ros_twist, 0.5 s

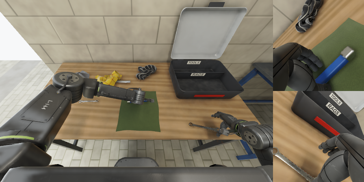R 306 -405 103, 0 0 -100, 97 -24 0, 81, tips 13 -10 103, 18 89 104, 3 90 105, -11 90 102, -24 88 86. L 511 -22 20, 0 0 -100, -100 1 0, 36, tips 12 -15 104, 17 -63 105, 3 -63 105, -10 -61 102, -24 -65 92. Base. Head 0 52. Camera 128 -2 611, 61 0 -79, 0 -100 0

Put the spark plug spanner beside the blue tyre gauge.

right_twist: {linear: {x: 0.000, y: 0.000, z: 0.000}, angular: {x: 0.00, y: 0.00, z: 0.00}}
right_gripper: {position: 0.081}
right_thumb: {thumb_x: 0.000, thumb_y: 0.000, thumb_z: 0.000}
right_index: {index_x: 0.000, index_y: 0.000, index_z: 0.000}
right_middle: {middle_x: 0.000, middle_y: 0.000, middle_z: 0.000}
right_ring: {ring_x: 0.000, ring_y: 0.000, ring_z: 0.000}
right_little: {little_x: 0.000, little_y: 0.000, little_z: 0.000}
left_twist: {linear: {x: 0.004, y: 0.004, z: 0.041}, angular: {x: 0.00, y: 0.00, z: 0.00}}
left_gripper: {position: 0.040}
left_thumb: {thumb_x: -0.001, thumb_y: 0.003, thumb_z: 0.000}
left_index: {index_x: 0.000, index_y: -0.004, index_z: 0.000}
left_middle: {middle_x: 0.000, middle_y: -0.004, middle_z: 0.000}
left_ring: {ring_x: 0.000, ring_y: -0.006, ring_z: 0.000}
left_little: {little_x: 0.001, little_y: -0.007, little_z: 0.001}
cmd_vel: {linear: {x: 0.000, y: 0.000}, angular: {z: 0.000}}
head: {pan: 0.00, tilt: 0.00}
